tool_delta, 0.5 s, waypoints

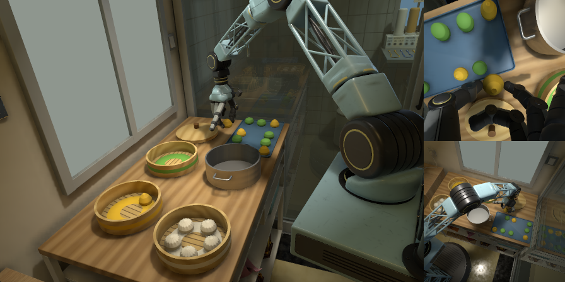R 22 531 1247, 5 100 -8, -68 -2 -73, 42, tips 0 -36 174, 30 127 155, 0 30 179, -30 -25 119. Camera 654, -4 45 89, 100 8 0

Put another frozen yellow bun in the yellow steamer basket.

R538698508500501491485t500503500i500500500m500496500r500500500
